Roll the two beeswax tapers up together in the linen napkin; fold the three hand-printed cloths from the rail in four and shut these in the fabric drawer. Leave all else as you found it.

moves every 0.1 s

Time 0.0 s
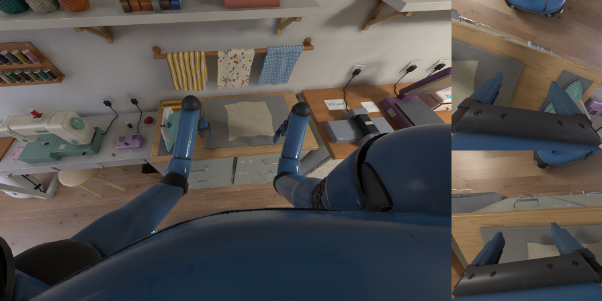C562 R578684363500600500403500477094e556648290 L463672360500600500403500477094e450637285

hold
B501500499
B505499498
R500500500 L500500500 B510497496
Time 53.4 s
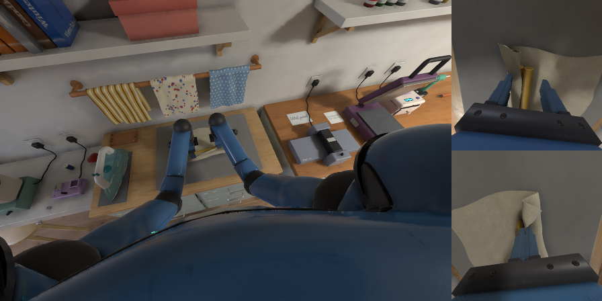C562 R487695359500600500523500403002e527646290 L449695350500600499477501597057e444646271

L499498506
hold
hold
hold
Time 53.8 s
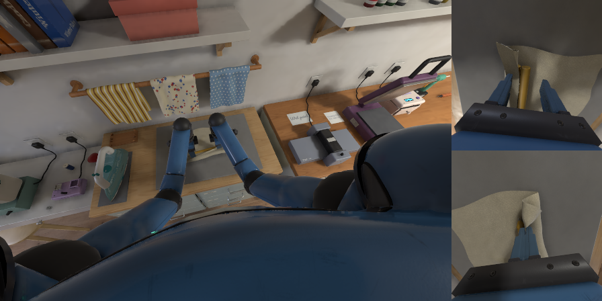C562 R487695359500600500523500403002e527646290 L449694351500600499477501597057e444646272

hold
hold
L501498498501501501500
L501496495
L502497491
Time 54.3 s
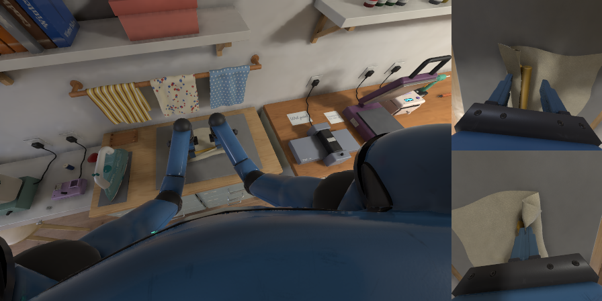C562 R487695359500600500523500403002e527646290 L450694350499600500478500597057e444646271

L503498488
L503501488
L502504490
L501505495
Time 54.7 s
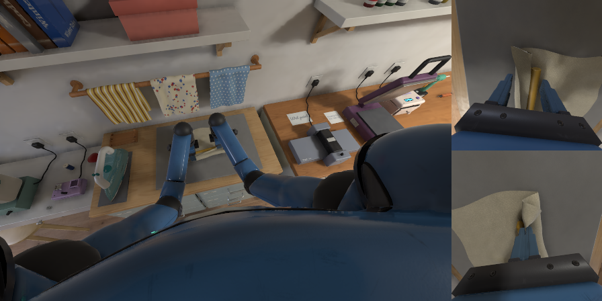C562 R487695359500600500523500403002e527646290 L451694345499600500478500597057e444648266

L500506498
hold
hold
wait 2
L500499502
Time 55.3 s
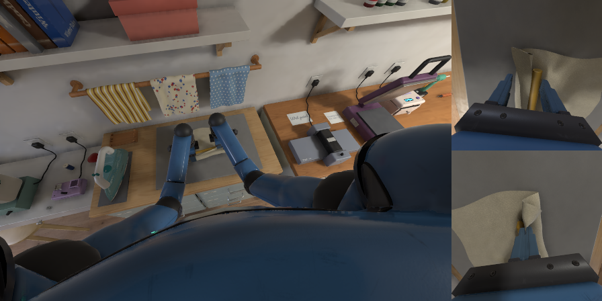C562 R487695359500600500523500403002e527646290 L451696344499600500478500597057e444648266

L499500505
L498500507
L498500509
L498499510501499499500
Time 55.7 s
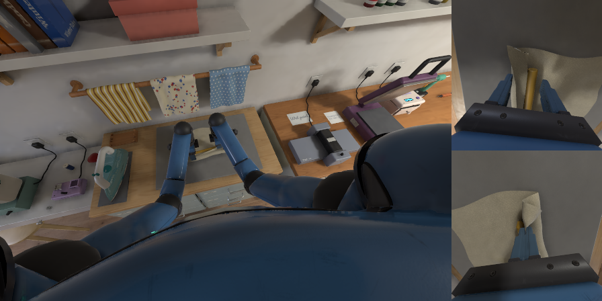C562 R487695359500600500523500403002e527646290 L450696347499600500478500597057e444647268

L498499510
L498500510
L498499511
L497499511
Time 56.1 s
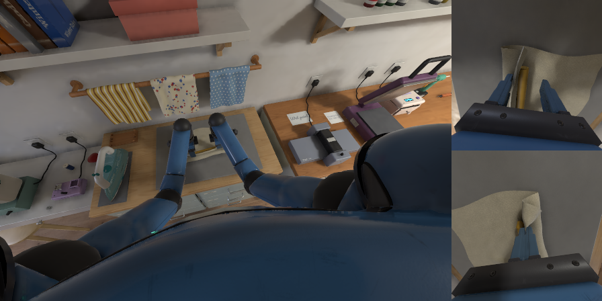C562 R487695359500600500523500403002e527646290 L449695352500600501477499597057e444645273

L497500511
L497500511
L498499510
L498499509500500500500
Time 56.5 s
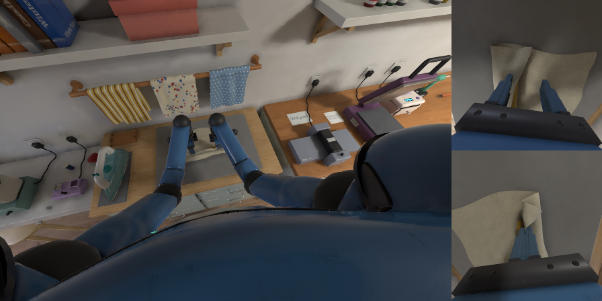C562 R487695359500600500523500403002e527646290 L448696357500600501477499597057e444643277

L498500508
L499499507
L499500504
hold
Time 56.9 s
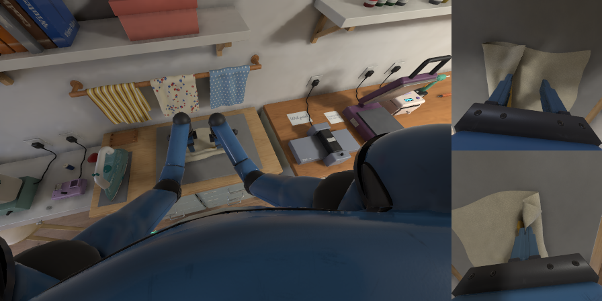C562 R487695359500600500523500403002e527646290 L447695360500600500477500597057e444641280

hold
L500499500
hold
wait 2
R501499499499500500540
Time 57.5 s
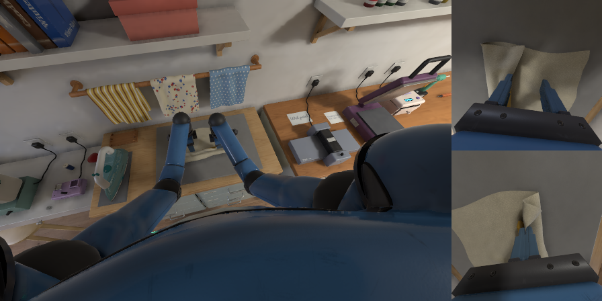C562 R487695359500600500523500403002e527646290 L447695360500600501477500597057e444641280

R501497499499500500540
R503496498500500500540
R504497497500500500540
R505498497500500500540
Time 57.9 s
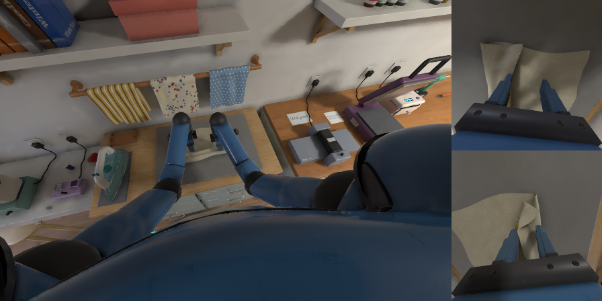C562 R488694358500600500523500403036e528647289 L447695360500600501477500597057e444641280

R505499498500500500528
R504502498
R503504498
R502504499
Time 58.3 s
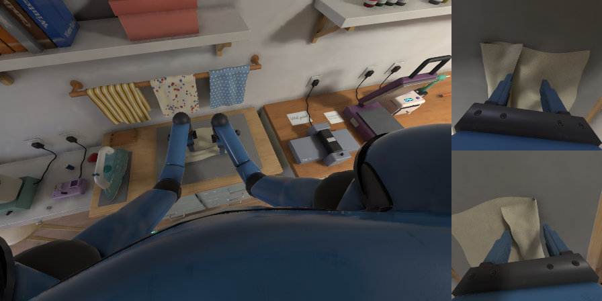C562 R490695357500600499523499403064e529647288 L447695360500600501477500597057e444641280

R501503500
R500502500
hold
hold
R499499503
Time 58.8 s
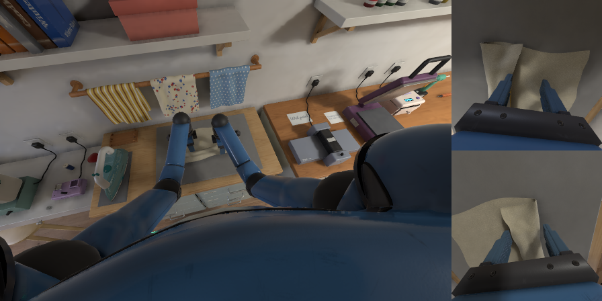C562 R490696357500600499523499403064e529647288 L447695360500600501477500597057e444641280

R498499506
R498500509
R498500511
R497499512
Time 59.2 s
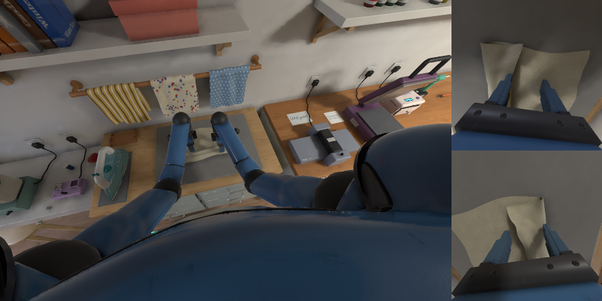C562 R489695361500600499523499403064e527646292 L447695360500600501477500597057e444641280

R497500513501500500500
R497500514
R497499513
R497499513
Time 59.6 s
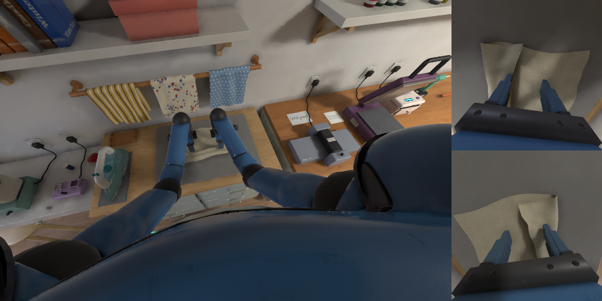C562 R488695367500600500523500403064e525643297 L447695360500600501477500597057e444641280

R497500513
R497499512
R497499510
R498499508
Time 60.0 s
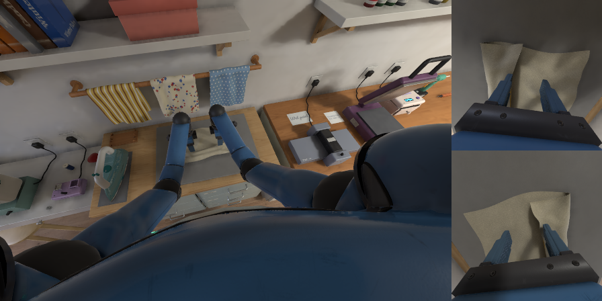C562 R487696372500600500523500403064e523640301 L447695360500600501477500597057e444641280

R499499505
R499500502
hold
hold
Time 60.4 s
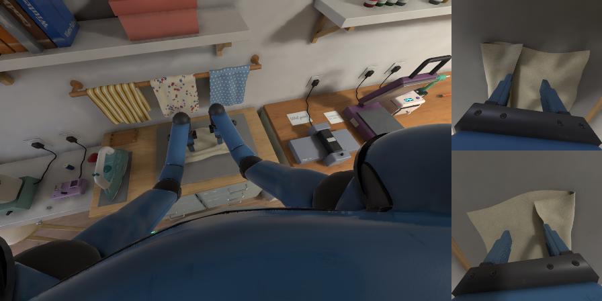C562 R486696374500600500523500403064e523639303 L447695360500600501477500597057e444641280

R500499500
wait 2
R500498496500499500493 L502498497500499500493
R499496492500498500500 L503496494500498500500
R498496488500497500500 L504495490500497500500
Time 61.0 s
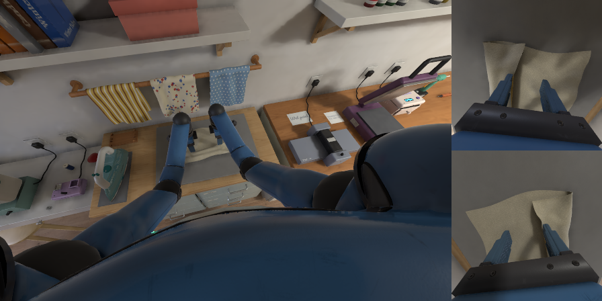C562 R486695372500600500525500403064e523640301 L448695359500600501475500597057e444642279

R497495486500496501500 L505495488499496500500
R497496483500496500493 L505497487499496500493
R497498482500497500500 L506498486500497500493
R496500481499498500493 L507500484500498500493
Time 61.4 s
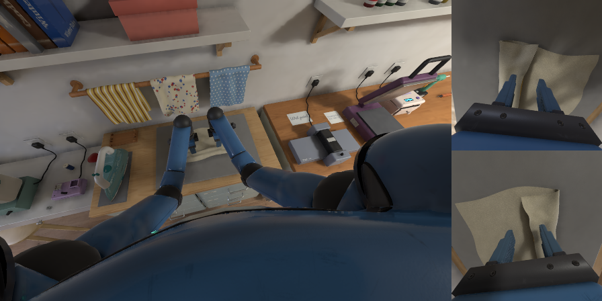C562 R485693365500600501530501405051e524643296 L450693353500600500470500595043e444644274

R496501480 L507501485500499500493
R498502484500500500493 L505502489500500500493
R500502490 L503503492499500500493
R500504495500500500493 L501504496499500500493
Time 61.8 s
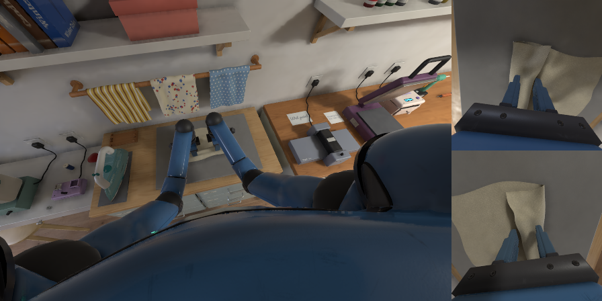C562 R484694358500600500531500405037e525646291 L452694348500600500469500595029e445647270

R500506498 L501506499500500500493
R500505499499500500493 L500504500500500500493
L500501499500500500493
R500499500500500500493 L500499499500500500496
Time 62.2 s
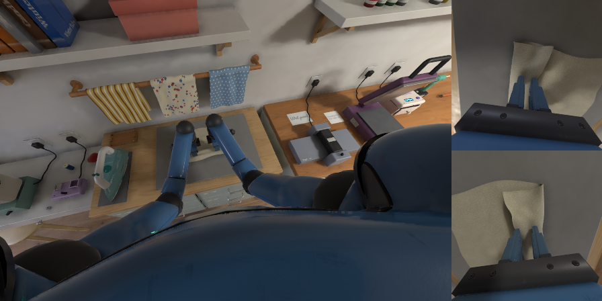C562 R484696357500600499531500405023e526646290 L452696348500600500469500595015e445647269

R501499500
R501499500500500500497
R500500500
L500501500
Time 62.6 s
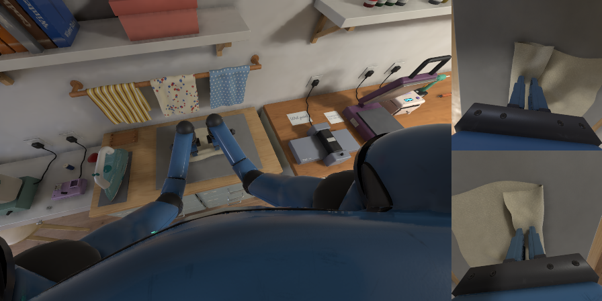C562 R484696358500600499531500405013e526646290 L452696348500600500469500595013e445647269

R500502500 L500503500
R500504500 L500504500
R500504500 L500504500
R500503500 L500503500
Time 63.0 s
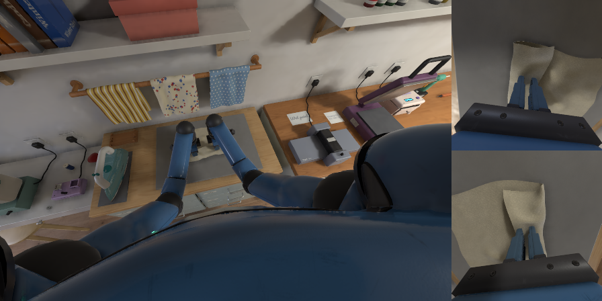C561 R483696359499600501531502405013e525646291 L452696349500600501469499595013e445647270

R500501500499500500500 L499502500500500500500
hold
hold
hold
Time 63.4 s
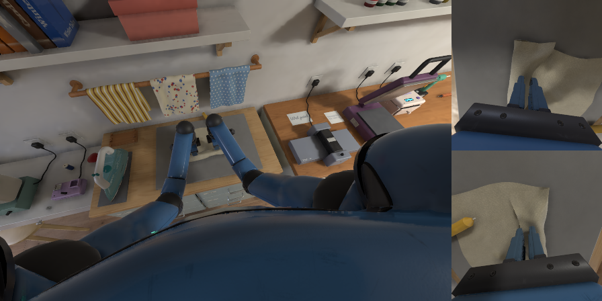C562 R483696358499600500531501405013e526646290 L452696348500600501469499595013e445647268

hold
hold
hold
R500500501
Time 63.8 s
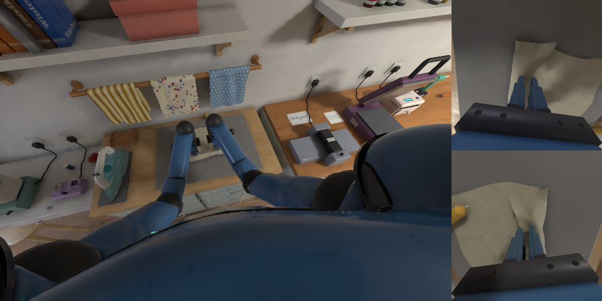C562 R483696359499600501531501405013e525646291 L452696349500600501469499595013e445647269

L500501501
R500501502 L500501502
R499501503 L499501503
R498500504 L498501505
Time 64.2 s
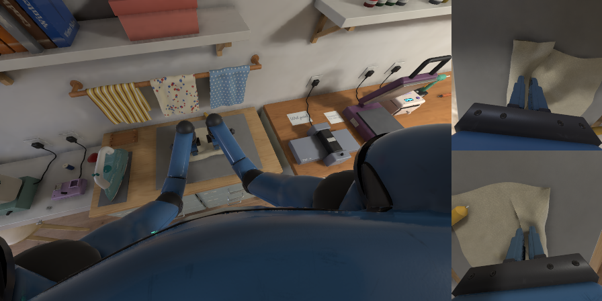C562 R483696359499600500531501405013e525645291 L452696349500600501469499595013e445647270

R498500506 L498500506
R498502507 L498500507
R498503507 L498501507
R498502508 L498502507
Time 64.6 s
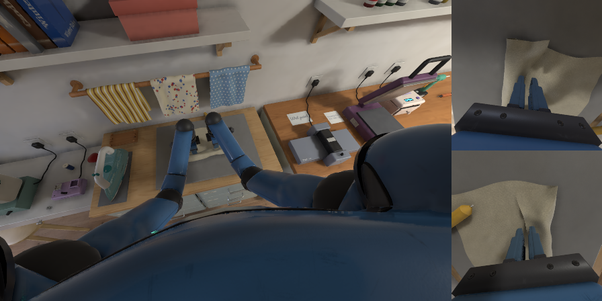C562 R482697362499600500531501405013e524644294 L451697352500600501469499595013e445645272

R497502508 L498501508
R497502507 L497500508
R498502507 L497500507
R498502507 L498501507
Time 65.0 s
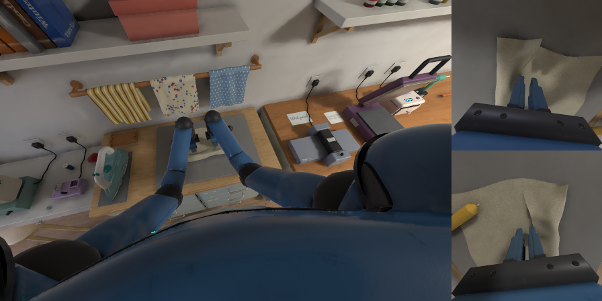C562 R481698366499600500531501405013e522642297 L450697356500600501469499595013e445644276

R498502507 L498501507
R498502507 L498501506
R498502505 L498500506
R498502504 L498500505
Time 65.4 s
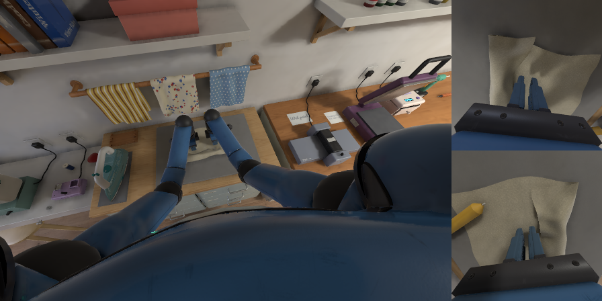C562 R480699369499600500531501405013e521640299 L449698359500600501469499595013e444642278

R499502503 L499501502
L500502500
R500500500
hold
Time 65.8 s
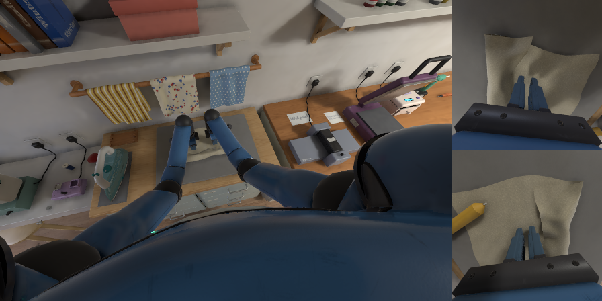C562 R480700369499600500531501405013e521639300 L449698359500600501469499595013e444642279

L500499500
R500499500500500500529 L499498500500500500523
R501496502500503500500 L496489497
R501491504500506501500 L494480494499499500500
R501487505499509502500 L492484493499495500500
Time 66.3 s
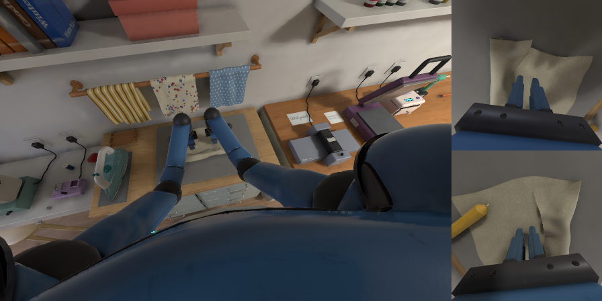C562 R480698370499600501526501403013e521639301 L447694358500600500468500595025e444642278

R502486507499512502500 L492492493499489500500
R502488508499513502500 L491496494500485500500
R502490509499514503500 L491496494500483500500
R502493510500514503500 L491497494500483500500
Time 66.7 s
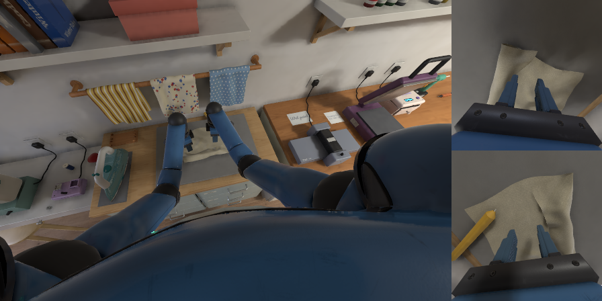C562 R481693374495600500507500400042e521638304 L443691355500600500449500586036e442643276

R502496510501514502500 L492498494500483500500
R502498510501514502500 L493498495500482500500
R503498510501514502500 L494498495500482500500
R503498510501514502500 L495498495499483500500
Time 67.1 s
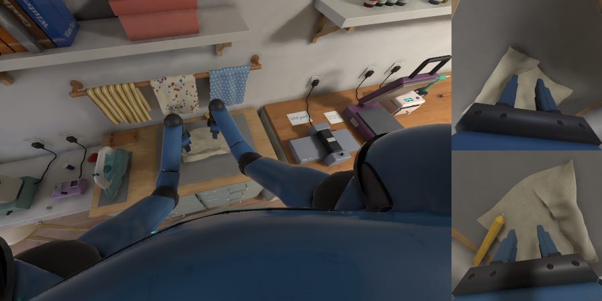C562 R482692379492600502485501401042e522636306 L440690353500600500428500569036e441644274

R502498510501514502500 L495499496499483500500
R502498511500514502500 L496500497500482500500
R503499511500514502500 L497500497500482500500
R503499511501514502500 L497499497500483500500
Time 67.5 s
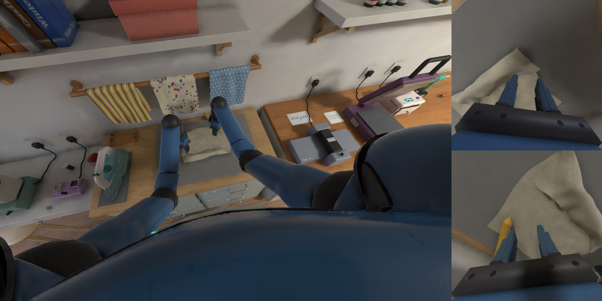C562 R483691383490599505466501406042e523635308 L438690352500600500413500550036e440645273

R503499511501515502500 L498500497500483500500
R502498511501515502500 L499501497500483500500
R502499511501514502500 L498501498500483500500
R502500512501514502500 L498501498500482500500
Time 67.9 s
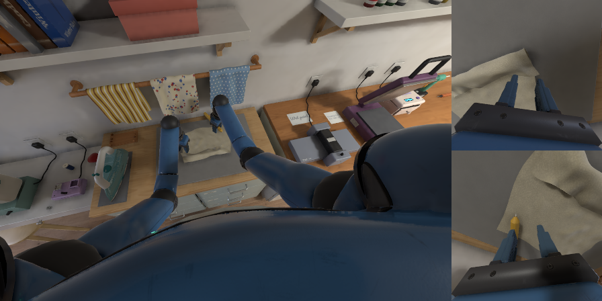C562 R484691389488599509443500418042e523634310 L437690351500600500402500521036e440646272

R502500513501514502500 L499502498500482500500
R502502514502514502500 L499502498500483500500
R501504515502514502500 L499502498500483500500
R501507513502512502500 L500503498500484500500
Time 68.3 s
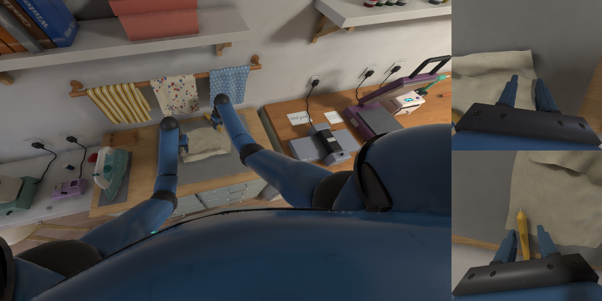C562 R485692395487598514426500432042e523631313 L437691350500600500400500494036e440646271

R500509510502510502500 L500503499500487500500
R499512506 L500502499500490500500
R499513503 L500501499500493500500
R499508501500500500500
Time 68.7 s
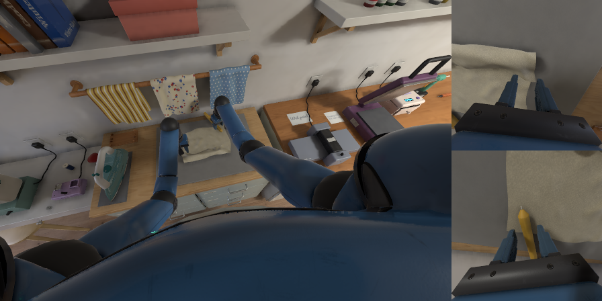C562 R484697398487598516421500439042e522629315 L437692349500600500403500478036e440646270

L500500500500499500500
R500499499
hold
hold
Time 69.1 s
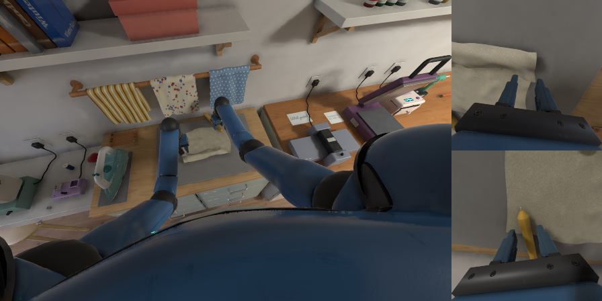C562 R484698398487598516421500439042e522629315 L437692349500600500403500477036e440646271

R500501500
R500503500
R500504500
R500505500
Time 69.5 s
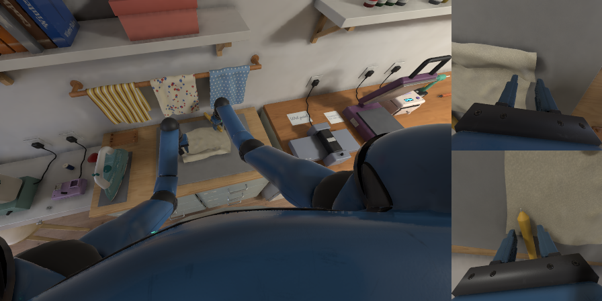C562 R484699398487598516421500439042e522629316 L437692349500600500403500477036e440646271

R500504500
R500503500500501499500
R500502500
R500501499501500500500
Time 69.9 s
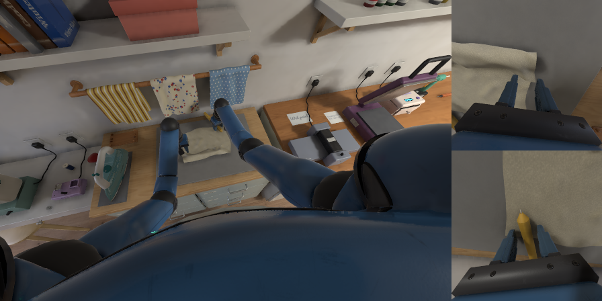C562 R484701398488598516420500440042e522628316 L437692349500600500403500477036e440646271

R501500499
hold
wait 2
R500500500500500500496
hold
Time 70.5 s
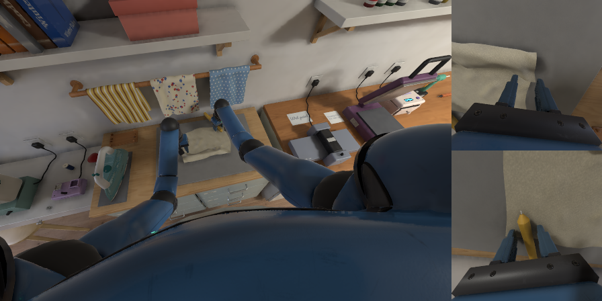C562 R484701398488598517420501440042e522629315 L437692349500600500403500477036e440646271

R500499500
hold
R500499500500500500496
hold
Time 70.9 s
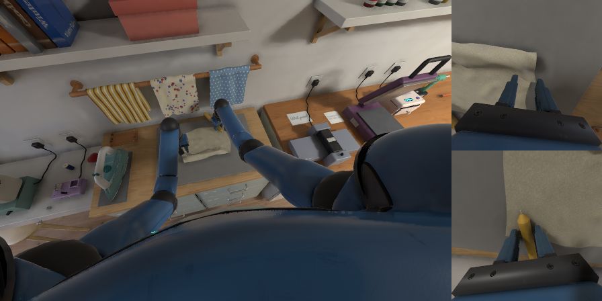C562 R484701398488598517420501440034e522629316 L437692349500600500403500477036e440646271

R500500500500500500496
hold
R500500500500500500496
hold
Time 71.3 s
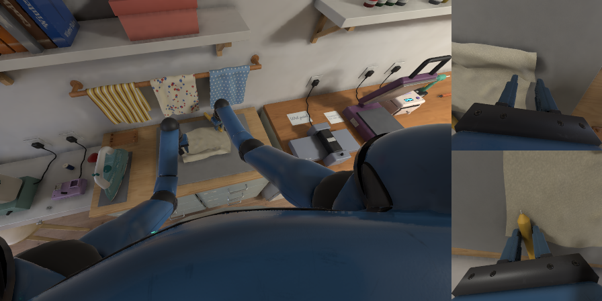C562 R484701398488598517420501440026e522628316 L437692349500600500403500477036e440646271

R500499499500500500496
hold
R500500500500500500496
hold
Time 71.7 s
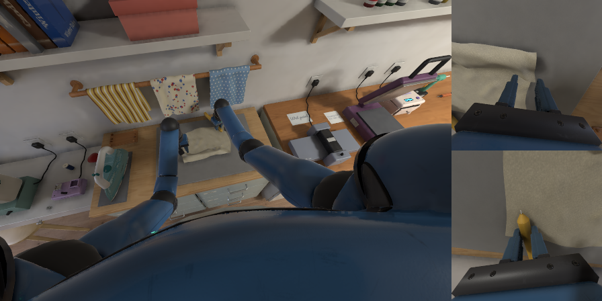C562 R484701398488598517420501440020e522629316 L437692349500600500403500477036e440646271

hold
R500500500500500500496
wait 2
R502491496 L500499499500504500526
R504484492499499500500 L500499499500508500500
R503487489499495500500 L500499498500511500500
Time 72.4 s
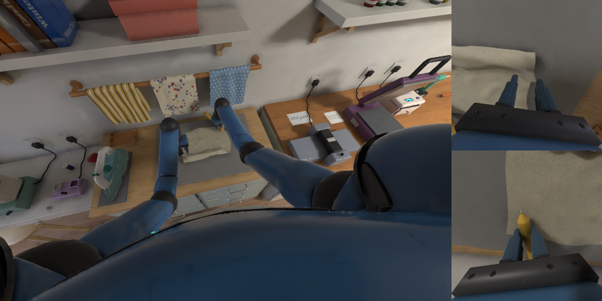C562 R485697396488598517421500439020e523631313 L437692349500600500402500483036e440646270

R502492487500490500500 L500498497500513500500
R501495485500487500500 L499498497500515500500
R500495485500486500500 L499499498500516500500
R499497485500486500500 L500499498500517500500
